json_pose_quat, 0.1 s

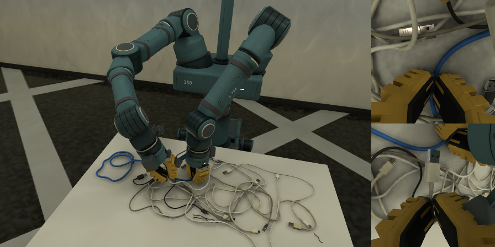R 691 -59 73, -8 47 -88, -15 87 48, 1. L 612 9 12, 0 0 -100, -72 -70 0, 0. Camera 1243 102 611, -83 -18 -53, -23 97 3
{"right": {"position": [0.691, -0.059, 0.073], "rotation": [0.020, 0.084, -0.966, -0.244], "gripper": 0.001}, "left": {"position": [0.612, 0.009, 0.012], "rotation": [0.002, 0.921, -0.389, 0.001], "gripper": 0.000}}

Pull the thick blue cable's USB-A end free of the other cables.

{"right": {"position": [0.692, -0.059, 0.073], "rotation": [0.021, 0.084, -0.966, -0.244], "gripper": 0.000}, "left": {"position": [0.612, 0.009, 0.007], "rotation": [0.002, 0.921, -0.389, 0.000]}}
